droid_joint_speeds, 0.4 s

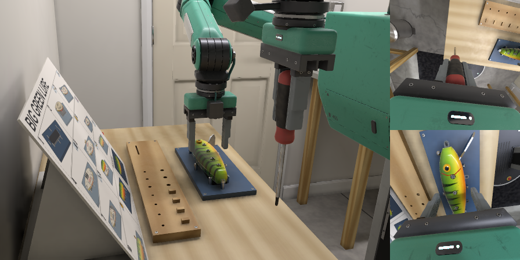R joints 110 26 -110 114 -78 72 -7, 487 -60 53, 0 1 -100, -100 -1 0, 70. L joints 124 58 -101 115 114 -98 57, 486 277 230, -1 0 -100, 0 -100 0, 29. Torso joints 569. Base. Camera 747 725 387, -26 -90 -34, -96 27 3

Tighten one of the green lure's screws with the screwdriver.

[0.11, 0.44, 0.16, 0.23, -0.12, -0.02, -1.16, 0.36, 0.00, -0.17, -0.01, 0.01, 0.04, 0.10, 0.39, 0.83, 0.003, 0.000, 0.000, 0.000]
